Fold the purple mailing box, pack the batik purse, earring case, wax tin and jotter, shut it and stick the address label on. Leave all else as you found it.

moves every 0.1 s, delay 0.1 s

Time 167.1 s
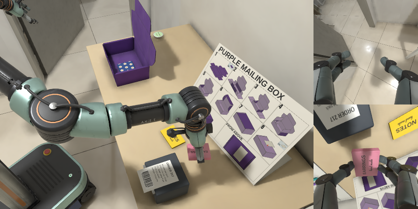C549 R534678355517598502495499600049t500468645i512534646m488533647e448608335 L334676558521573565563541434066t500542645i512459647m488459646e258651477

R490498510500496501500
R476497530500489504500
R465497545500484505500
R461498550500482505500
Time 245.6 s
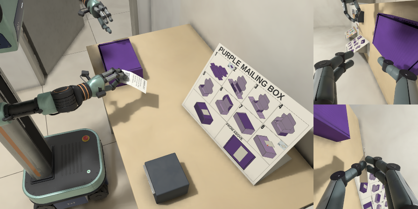C549 R465667438569519570526403500000t500494645i512507646m488506646e350650372 L441659513563532429486594530053t500535646i512466646m488466647e320634557

B487530573
B488528569
B490523558
B492518546
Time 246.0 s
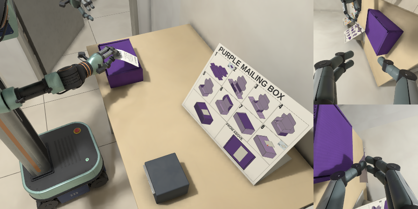C549 R453667473553519583525403506000t500494645i512507646m488506646e355651382 L412659541577531444480595526053t500535646i512466646m488466647e290634557

B495511529
hold
hold
hold
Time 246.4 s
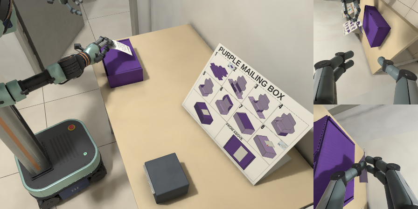C549 R449667480548519586525403507000t500494645i512507646m488506646e356650384 L404659546580531448479595525053t500535646i512466646m488466647e282634556

hold
hold
hold
hold
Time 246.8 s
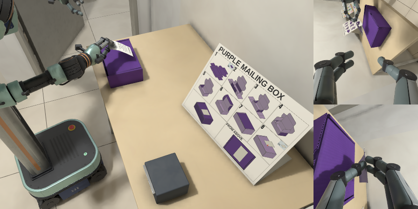C549 R449667479548519586525403507000t500494645i512507646m488506646e356651384 L405659546580531448479595525053t500535646i512466646m488466647e282634556

hold
R501501499
R502507500500497500500t500515492i500486493m500487493
R503514501500494500500t500524485i500479489m500479489
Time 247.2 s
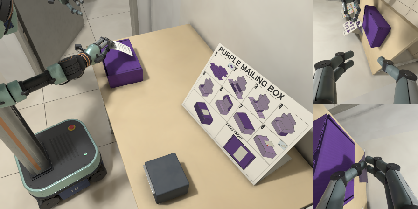C549 R450668480547519586525403507000t500494645i512506646m488506646e357651383 L405659546580531448479594525053t500535646i512466646m488466647e282634556

R503519500t500526483i500477487m500478487
R502518499500498501500m500477487
R498515499498500506500
R496510499496500512500
